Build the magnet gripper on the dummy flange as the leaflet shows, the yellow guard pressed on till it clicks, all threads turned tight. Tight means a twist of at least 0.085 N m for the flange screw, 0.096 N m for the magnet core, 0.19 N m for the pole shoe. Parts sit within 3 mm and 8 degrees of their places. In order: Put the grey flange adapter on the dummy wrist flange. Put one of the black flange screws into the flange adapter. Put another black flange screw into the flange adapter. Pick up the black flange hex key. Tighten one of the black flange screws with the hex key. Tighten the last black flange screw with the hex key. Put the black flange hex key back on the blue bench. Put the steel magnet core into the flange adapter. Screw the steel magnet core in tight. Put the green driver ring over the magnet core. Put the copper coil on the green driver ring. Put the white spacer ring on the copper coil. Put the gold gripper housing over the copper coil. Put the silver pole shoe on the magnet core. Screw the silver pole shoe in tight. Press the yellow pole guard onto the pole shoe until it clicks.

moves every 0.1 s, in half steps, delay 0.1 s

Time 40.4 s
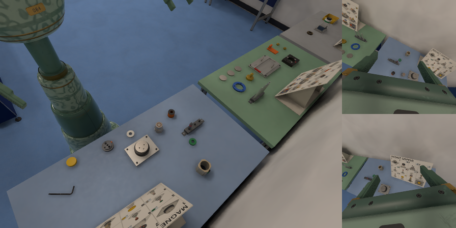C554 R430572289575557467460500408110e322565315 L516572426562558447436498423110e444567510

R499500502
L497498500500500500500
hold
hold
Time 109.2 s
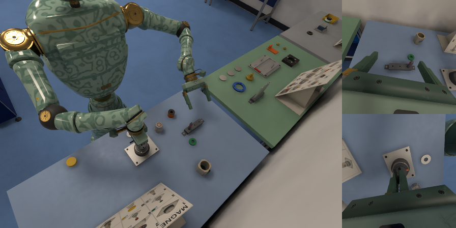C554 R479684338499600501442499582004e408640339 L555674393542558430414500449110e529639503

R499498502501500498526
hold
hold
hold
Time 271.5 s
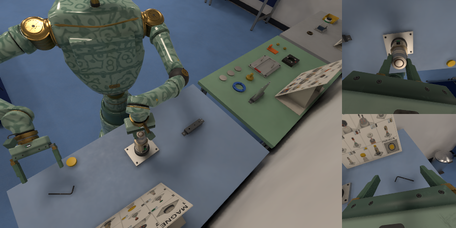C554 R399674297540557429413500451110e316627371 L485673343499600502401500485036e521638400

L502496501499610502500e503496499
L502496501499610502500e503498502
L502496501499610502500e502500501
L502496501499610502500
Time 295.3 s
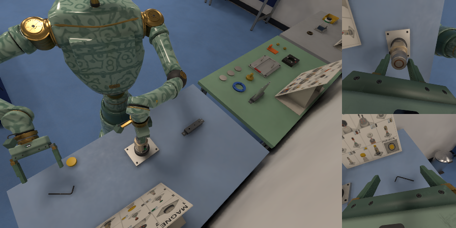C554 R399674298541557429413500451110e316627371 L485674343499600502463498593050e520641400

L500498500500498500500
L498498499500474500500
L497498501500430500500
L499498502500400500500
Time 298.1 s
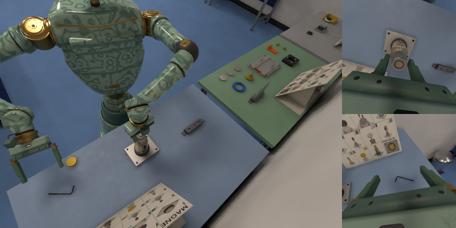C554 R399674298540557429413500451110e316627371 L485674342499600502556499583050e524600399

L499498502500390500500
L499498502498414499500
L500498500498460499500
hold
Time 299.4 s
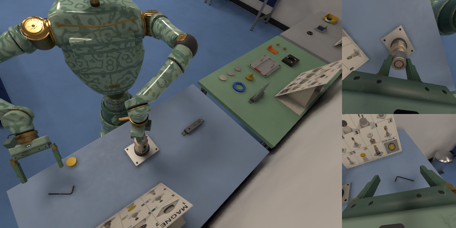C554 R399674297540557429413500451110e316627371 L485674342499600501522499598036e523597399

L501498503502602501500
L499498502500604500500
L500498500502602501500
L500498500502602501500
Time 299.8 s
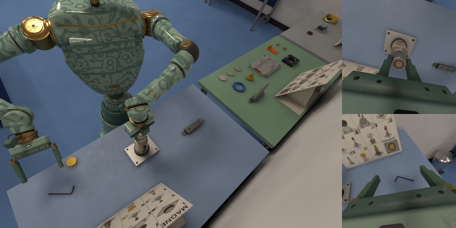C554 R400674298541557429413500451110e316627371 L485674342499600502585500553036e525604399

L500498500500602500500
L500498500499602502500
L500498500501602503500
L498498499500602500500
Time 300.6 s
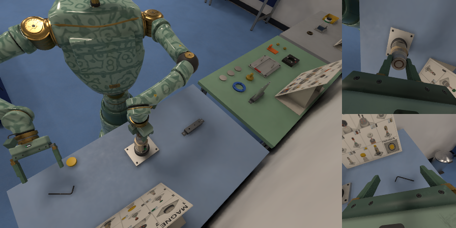C554 R400674298540557429413500451110e316627371 L485674342500600502553502415036e527617399

L497498501501602503500
L497496501502602501500
L496496502499602502500
L496496502501602503500
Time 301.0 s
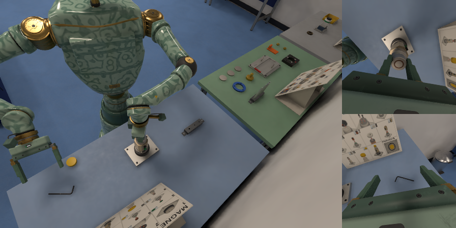C554 R399674297540557429413500451110e316627371 L485674342499600501478501402036e527623400

L496496502502604501500
L498496503500604500500
L498496503499604502500
L498496503499604502500
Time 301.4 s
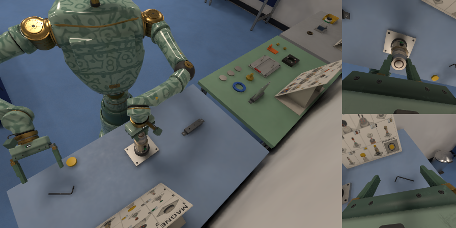C554 R399674297540557429413500451110e316627371 L485674342499600501416500446036e525628400

L498496503499606502500
L500498504500606500500
L501498503500606500500e487532501
L501498503499606502500
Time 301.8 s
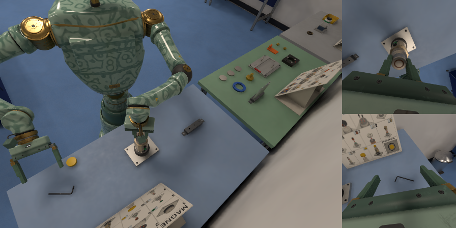C554 R399674297541557429413500451110e316627371 L485674342500600502402499521036e523634400

L501498503499606502500
L502498501501606503500
L500500500501606503500
L499500502500582500500
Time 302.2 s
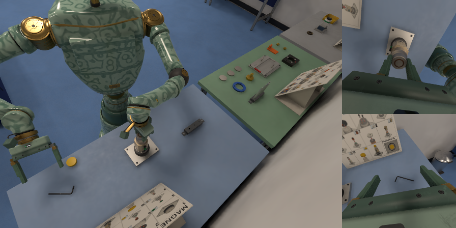C554 R399674298541557429413500451110e316627371 L485674342499600501446498584037e520639400

L501500503500542500500
hold
hold
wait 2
L499500502500504500524
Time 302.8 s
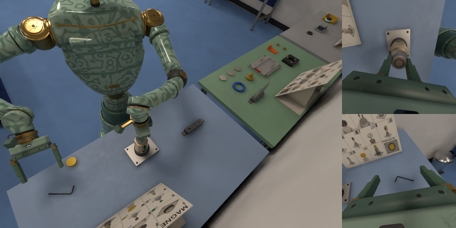C554 R399674297540557429413500451110e316627371 L485674342499600501461498592036e520640400

hold
hold
hold
hold
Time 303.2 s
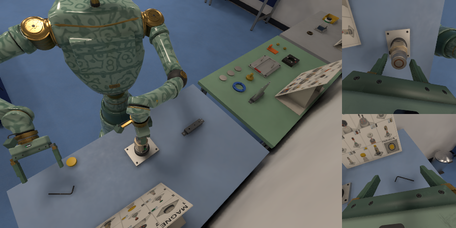C554 R399674298541557429413500451110e316627371 L485674342499600501462498593060e520640400

hold
R501512517 L500484500
R502528539500498500500 L506468502498496499505
R501548562502498501500 L529456506489482498500
R504564583502498501500 L555450511477466499514e556490531
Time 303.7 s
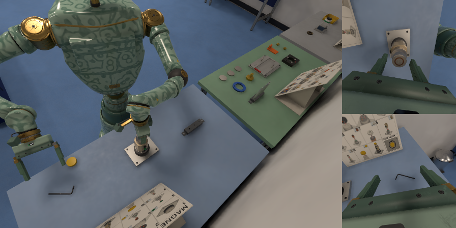C554 R399679303541558429413500450110e314628373 L486669343500600500459500591060e524636401

R508570592502496501500 L582458516467454500500e572514555
R506570589502496501500 L600472521461444502522
R504554569 L607486522458440507500
R503536547502498501500 L609494522456442510508
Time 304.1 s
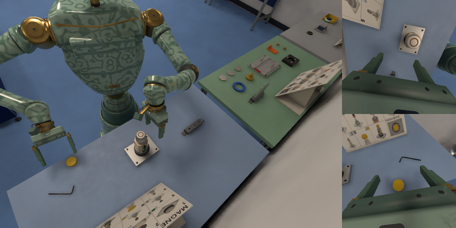C554 R401694322542559431414500448110e313634377 L504662346504596474429521567082e540642416

R501518524 L609502522455444514500
L610510524453444518508
L609518526454448521500e523562621
L605526524453450525508e509560624
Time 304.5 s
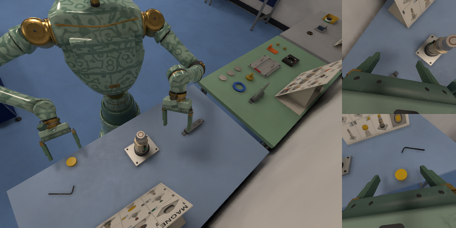C554 R401697326542559432415500448110e313635377 L528663351510583445406527523098e548654441

L598540521451454528500e495556624
L587550519453458530504e480554618
L565546517463468524500e472544586
L540534511476480516500
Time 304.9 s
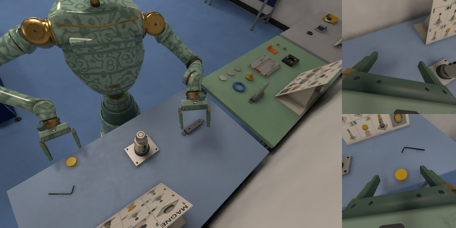C554 R401697326542560432415500448110e313635377 L547671355516563424401506485110e546665464

L518520505489490507500
R500500500
hold
L499502502500500500500
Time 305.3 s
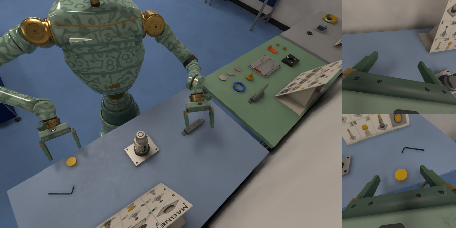C554 R401697326542560432415500448110e313635377 L551674356518558420402500478110e544667467

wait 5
R499500502
hold
hold
hold
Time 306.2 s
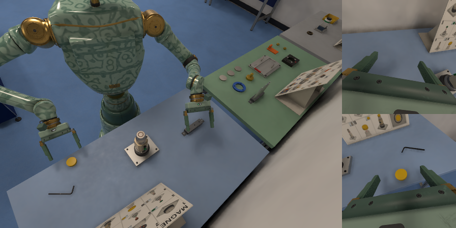C554 R401697327542560432415500448110e313635377 L551674356518558420402500478110e544667467

R503510495500500500485
R506522487500500500460
R511538479500500500460
R515546476500500500488
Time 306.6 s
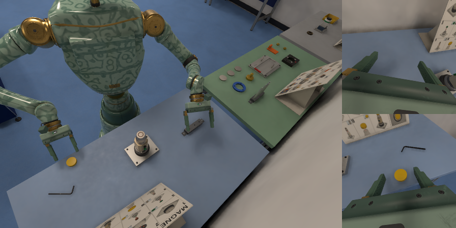C554 R402702324542560432415500448068e316638376 L551674356518558420402500478110e544667467

R512542481
R506534490
R502518497
hold
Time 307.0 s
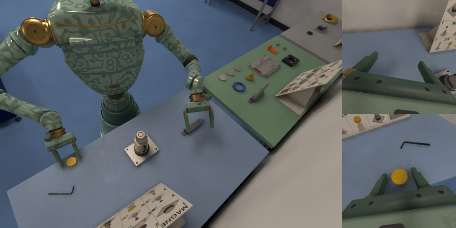C554 R404710321542560432415500448065e319643374 L551674356518558420402500478110e544667467

hold
R500500500500500500460
R500500500500500500460
R500498500500500500460
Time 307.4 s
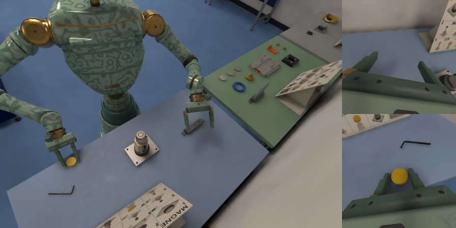C554 R404710321542560432415500448042e319643374 L551674356518558420402500478110e544667467

R500498500500500500490
R500498500500500500490
R500500500500500500490
hold
hold
R499498502
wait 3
R510474504500498500500
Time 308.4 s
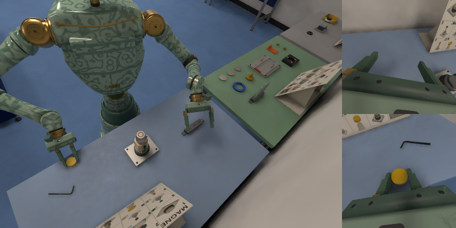C554 R404710321542560432415500448042e319643374 L551674356518558420402500478110e544667467

R525448506500496500500
R557436515500490500500
R588432522500484500500
R602432526500482500500 L500500500
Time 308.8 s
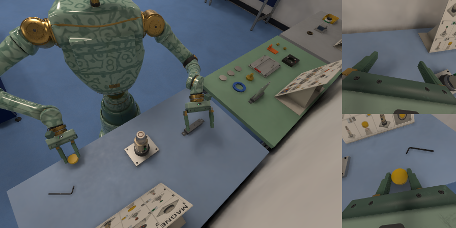C554 R413699323546560434418500443042e322641370 L551674356518558420402500478110e544667467

R602432526500482500500e559502452
R602432526498482499500e565498449
R602432526498482499500
R603432527500482500500
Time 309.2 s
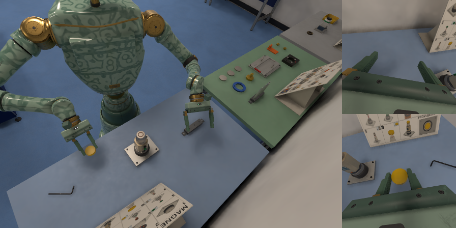C554 R436684328554559441426500432042e336641359 L551674356518558420402500478110e544667467

R602432526500482500500
R599432527500482500500
R594436526500484500500
R574450521500488500500
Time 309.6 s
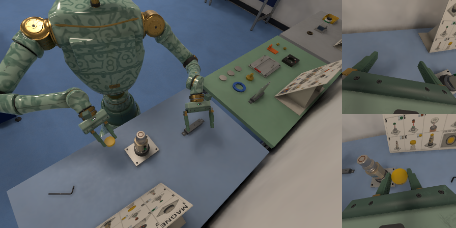C554 R458669334562559448436500423042e355638350 L551674356518558420402500478110e544667467

R550464515500490500500
R524480508
hold
hold
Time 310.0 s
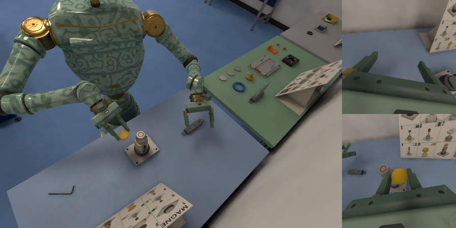C554 R467663336564560452441499420042e362635348 L551674356518558420402500478110e544667467

hold
hold
R508500503
R520500506
R537500509
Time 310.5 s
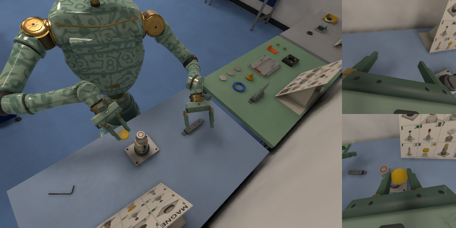C554 R469663337564560452441500420042e364636348 L551674356518558420402500478110e544667467

R550500510
R555500514
R554498515
R540498511
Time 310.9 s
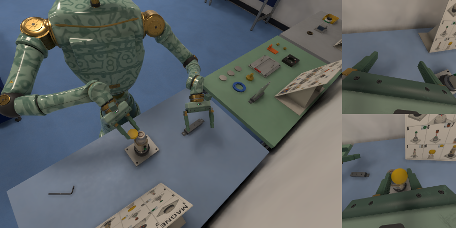C554 R480663339564560452440500420042e376636348 L551674356518558420402500478110e544667467

R524500508
R511508505
R503516502
R499518502
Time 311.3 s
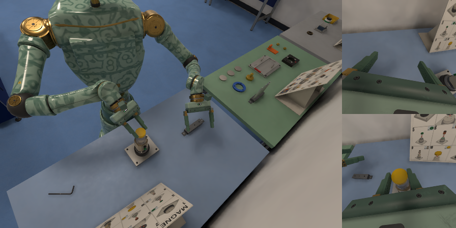C554 R485665340564560452440500420042e380638348 L551674356518558420402500478110e544667467

R497516501
hold
R500504500
hold
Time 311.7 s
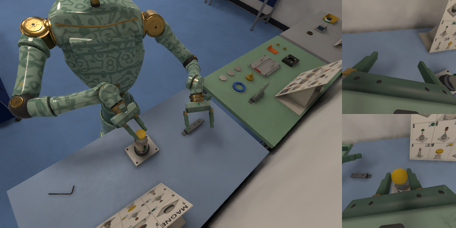C554 R485667340564560452440500420042e379639349 L551674356518558420402500478110e544667467

hold
R500504500
R500510500
R500512500
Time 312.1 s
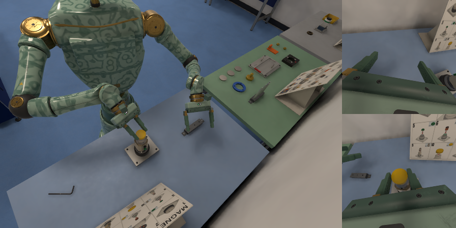C554 R485668340565559452440500420042e379639349 L551674356518558420402500478110e544667467

R500514500
R500516500
R500512500
R500504500
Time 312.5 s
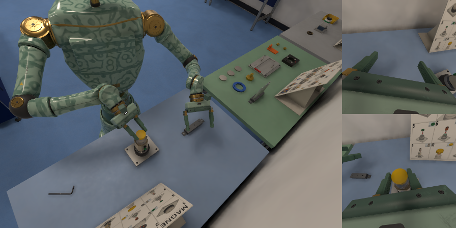C554 R485668340565558452440500420042e379640349 L551674356518558420402500478110e544667467

R500496500
R500494500
hold
hold
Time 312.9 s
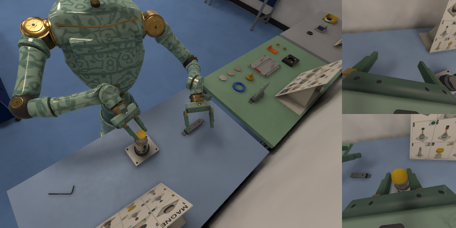C554 R485668340564560452440500420042e379639349 L551674356518558420402500478110e544667467

hold
R500496500
R500500500
hold
R500500500500500500516
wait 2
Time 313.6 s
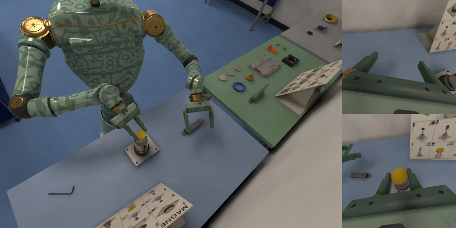C554 R485668340564560452440500420058e379639349 L551674356518558420402500478110e544667467

hold
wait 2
R491492506
R479482515
R465470523
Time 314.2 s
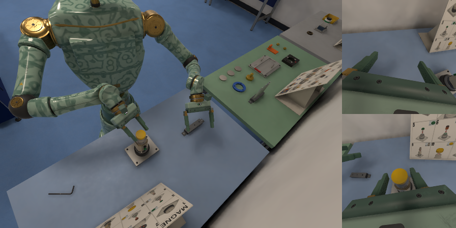C554 R483667341564560452441500420058e378639348 L551674356518558420402500478110e544667467

R450466523500502500507
R431480497500508500500
R416498464500512500509
R409510445500514500500
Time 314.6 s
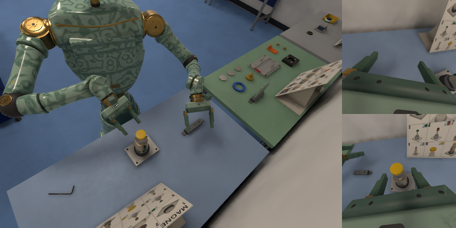C554 R471662342563560450438500422072e365636348 L551674356518558420402500478110e544667467

R405514440498514499507
R405516440498514499500
R404516439500514500507
R406516439500516500500
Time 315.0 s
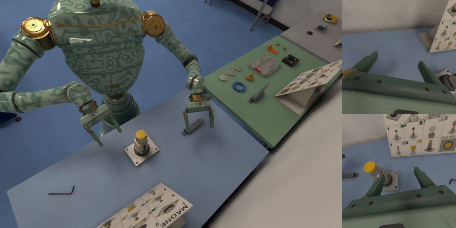C554 R450666329558559443430500429086e344635353 L551674356518558420402500478110e544667467

R406516439500516500507
R405516440498514499500
R404516439498514499508
R404516439500516500500
